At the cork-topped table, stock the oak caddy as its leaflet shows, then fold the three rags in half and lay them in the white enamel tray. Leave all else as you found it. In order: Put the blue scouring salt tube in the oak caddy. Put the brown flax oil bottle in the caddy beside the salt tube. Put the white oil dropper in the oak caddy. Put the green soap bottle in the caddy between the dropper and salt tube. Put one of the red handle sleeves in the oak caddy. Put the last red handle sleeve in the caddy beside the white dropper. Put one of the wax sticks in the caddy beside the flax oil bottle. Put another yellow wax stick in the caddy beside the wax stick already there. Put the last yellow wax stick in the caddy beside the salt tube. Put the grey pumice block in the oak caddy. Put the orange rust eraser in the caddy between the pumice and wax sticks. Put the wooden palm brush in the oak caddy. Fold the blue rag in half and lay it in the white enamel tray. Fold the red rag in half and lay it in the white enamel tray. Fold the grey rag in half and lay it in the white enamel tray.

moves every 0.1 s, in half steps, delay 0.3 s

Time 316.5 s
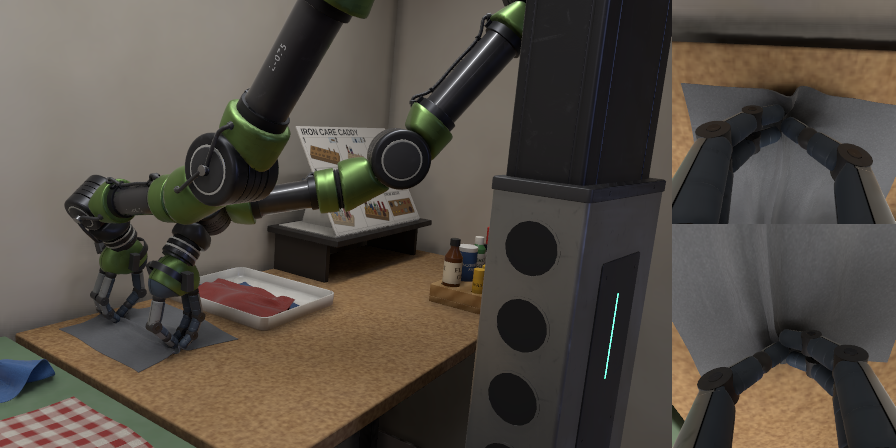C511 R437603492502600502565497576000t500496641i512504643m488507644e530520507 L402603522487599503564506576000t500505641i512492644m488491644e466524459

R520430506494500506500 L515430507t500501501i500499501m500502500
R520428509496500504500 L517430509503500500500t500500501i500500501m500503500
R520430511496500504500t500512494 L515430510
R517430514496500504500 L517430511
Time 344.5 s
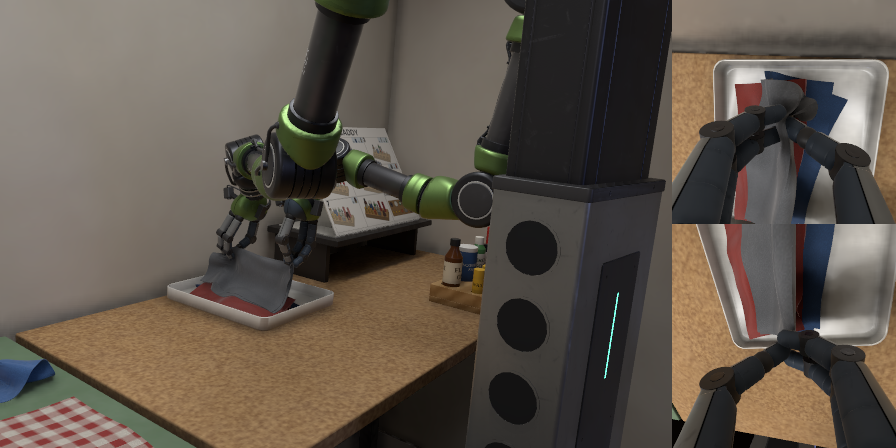C511 R483579548482597486560523576000t500497641i512503643m488506645e573536518 L448584574464593502560522577000t500506642i512493645m488493645e488523479

R517530517 L514522517
R515528519496500504500 L515522516497500503500
R515528519496500504500 L514522514496500504500
R515528519494500506500 L514522517496500504500
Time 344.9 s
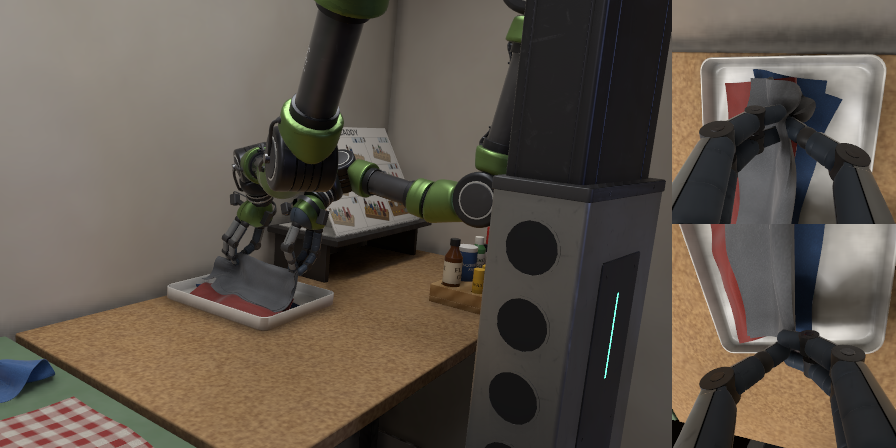C511 R485584551479596483560527576000t500497641i512503643m488506645e574536518 L450588577462593499560525576000t500506642i512493645m488493645e489520483

R515530519494500506500 L514524517496500504500
R517530517494500503500 L514522517497500503500
R517530517494500503500 L514522514497500503500
R517528517496500504500 L514520514497500503500
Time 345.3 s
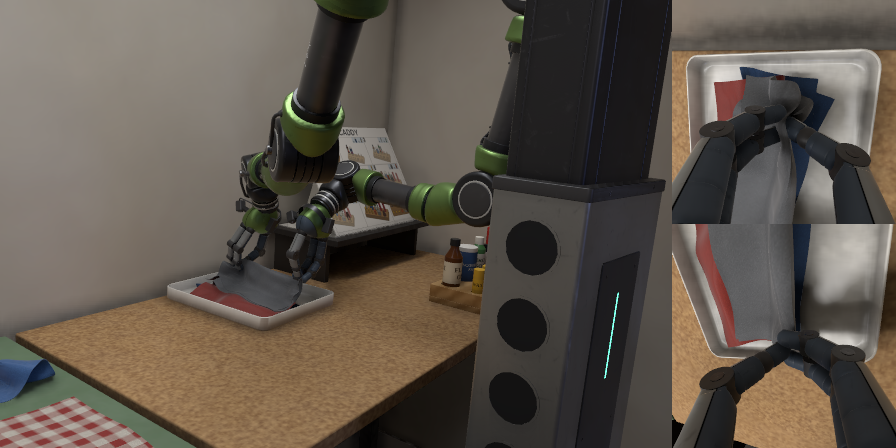C511 R488590555476595479559531575000t500497641i512503643m488506645e574536519 L452592580460592497559529575000t500506642i512493645m488493645e489517488

R515526516496502504500 L513518513497500503500
R511520511 L511516511497500503500
R508514509497500503500 L508510506
R506510506499500501500 L506506503499500501500
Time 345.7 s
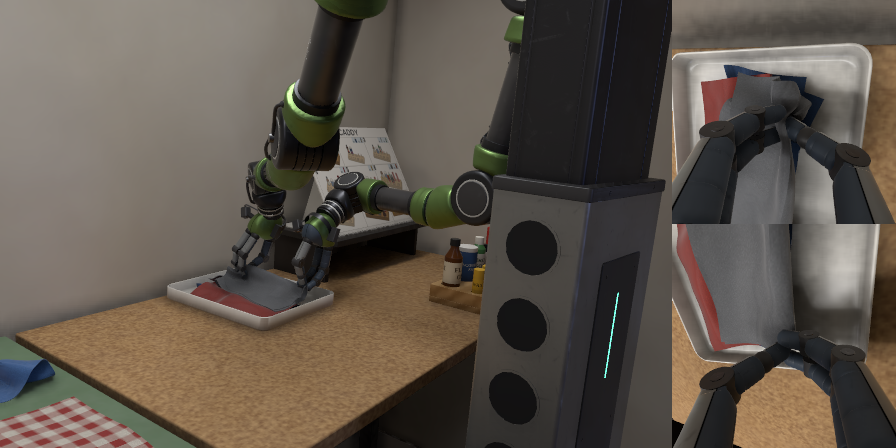C511 R490594557475594476558534574000t500497641i512503643m488506645e573536521 L454596583459591495559531575000t500506642i512493645m488493645e489512493

hold
hold
hold
hold
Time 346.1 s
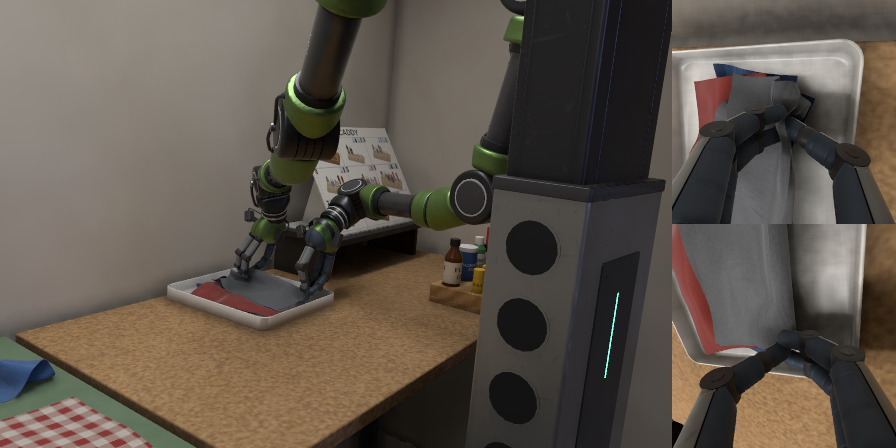C511 R491596559474593475558536573000t500497641i512503643m488506645e573536522 L455597584458590494558532574000t500506642i512493645m488493645e489509497

hold
hold
hold
L500498494
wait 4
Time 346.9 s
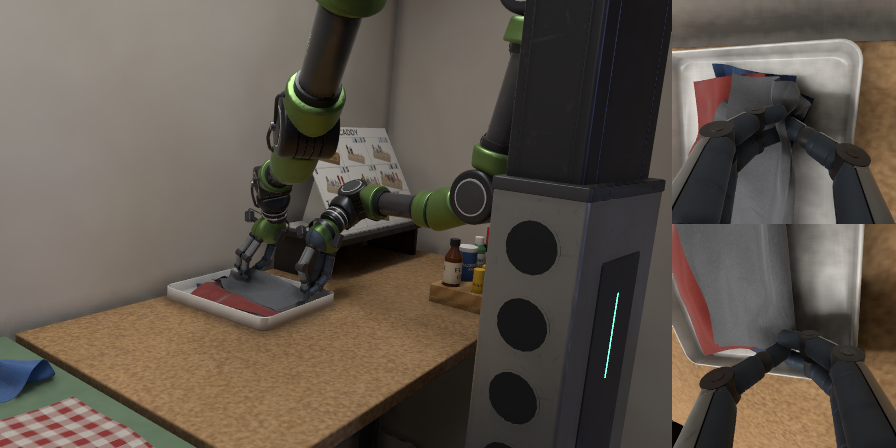C511 R491597559474593475558536573000t500497641i512503643m488506645e573536522 L455597584458590494558532574000t500506642i512493645m488493645e489509496

L499496496t500486493
Lt500491496i500507497m500508497
L497496494t500502501i500499500m500499500
L497496491t500509503i500493502m500493502
Lt500513503i500490502m500490502
L497496491t500510502i500492501m500492501
L497496494t500507500i500493500m500493500
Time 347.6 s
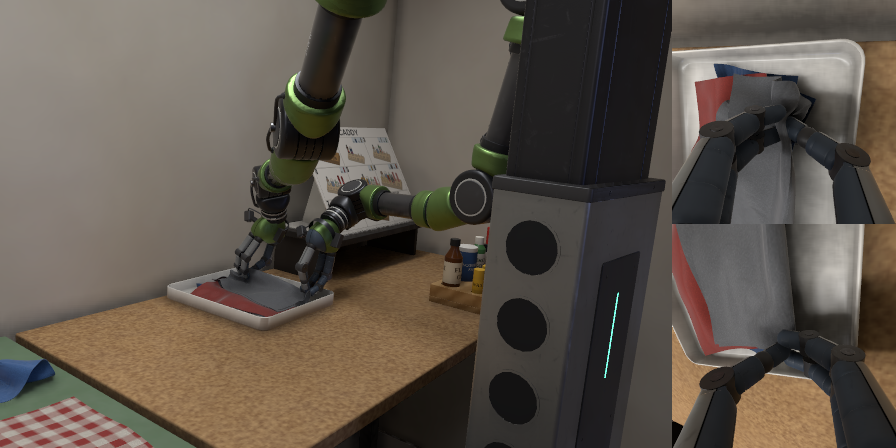C511 R491597559474593475558536573000t500497641i512503643m488506645e573536522 L455597584458590494558532574000t500507643i512492645m488492645e489510496

L497496494t500503500
L497496494t500503500i500496500m500496500
hold
hold
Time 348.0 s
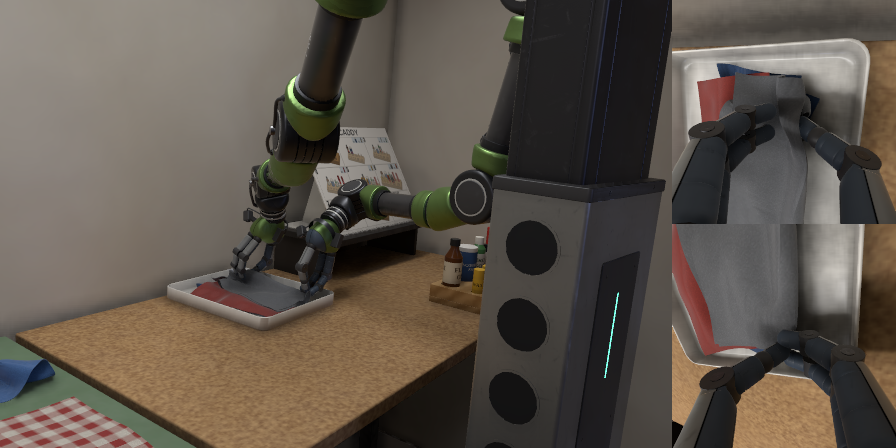C511 R491597559474593475558536573000t500497641i512503643m488506645e573536522 L454597583458590494558532574019t500519645i512483646m488483647e489511495

hold
hold
L500498497t500502500i500498500m500498500
L497498500500500497500
L493498504501500493500
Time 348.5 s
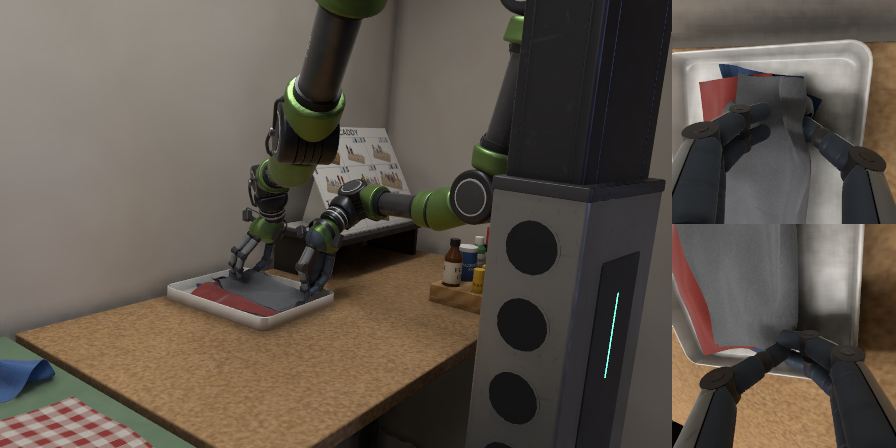C511 R491597559474593475558536573000t500497641i512503643m488506645e573536522 L454597583458590494558532574024t500521645i512480646m488480647e489511494

L490498507502498490500
L489500508502498487500
L489500508502498487500
L490498507502498490500
L493498504501498493500
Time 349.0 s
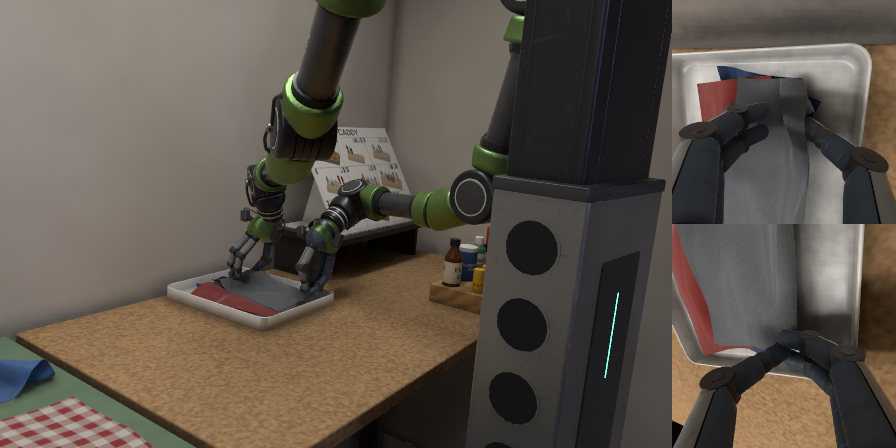C511 R491597559474593475558536573000t500497641i512503643m488506645e573536522 L453597584462592494559529575027t500523645i512478647m488478647e487508497

hold
hold
hold
hold
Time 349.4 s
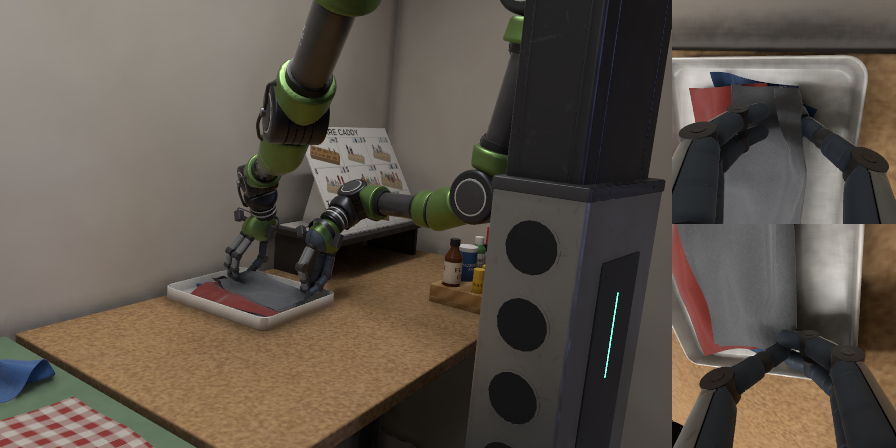C511 R491597559474593475558536573000t500497641i512503643m488506645e573536522 L451597586466594494560526576028t500523645i512478647m488478647e484502501

Lt500496499i500503499m500503499
Lt500498500i500502500m500502500
Lt500495499i500503499m500504499
Lt500498500i500502500m500502500
Lt500497499m500502499
